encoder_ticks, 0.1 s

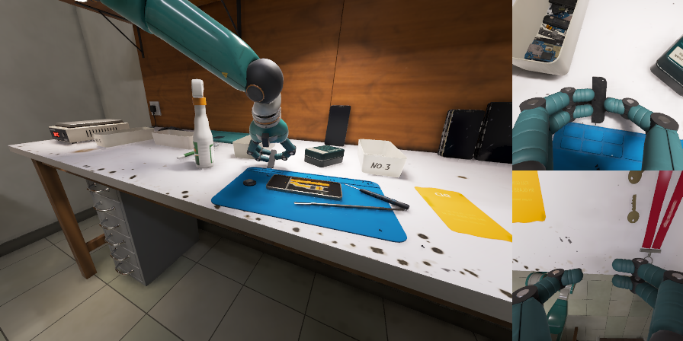R joints 83 67 -41 112 -97 104 -45, 488 -232 838, 1 -2 -100, 25 -97 3, 35, tips 0 -27 129, 12 26 130, -12 26 130. L joints 117 73 -110 109 -134 59 13, 617 305 772, 58 23 -79, 34 -94 -2, 12, tips 0 17 129, 12 -12 131, -12 -13 131. Torso joints 366. Base. Head 34 21. Camera 170 52 928, 77 53 -35, 56 -83 0
2987,2811,1579,3317,946,3235,1540,35,0,-27,129,12,26,130,-12,26,130,3375,2883,797,3293,523,2725,2194,12,0,17,129,12,-12,131,-12,-13,131,366,0,0,2048,2439,2283

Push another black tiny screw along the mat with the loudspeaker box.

2987,2811,1579,3317,946,3235,1540,35,0,-27,129,12,26,130,-12,26,130,3382,2887,800,3289,535,2724,2181,10,0,15,129,12,-12,130,-12,-12,130,366,0,0,2048,2438,2283
